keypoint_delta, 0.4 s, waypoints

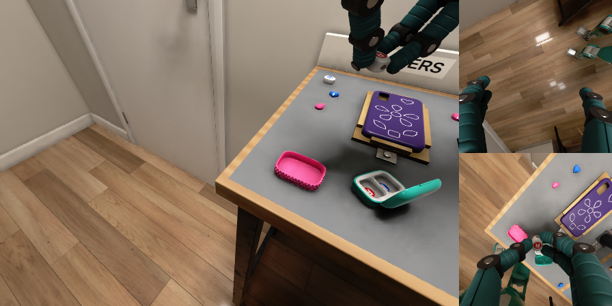R 135 60 193, -4 100 9, 97 2 25, 9, tips 0 -12 146, 12 14 146, -12 15 146. L -391 -44 229, 0 100 0, 52 0 -86, 126, tips 0 75 145, 12 -74 147, -12 -74 147. Base. Head -6 45. Camera 193, 0 70 71, 100 0 0

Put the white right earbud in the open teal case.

R500500500509500502491500497t500508497i500495498m500492497 L500500500500500500500500500 B481536506 E501500
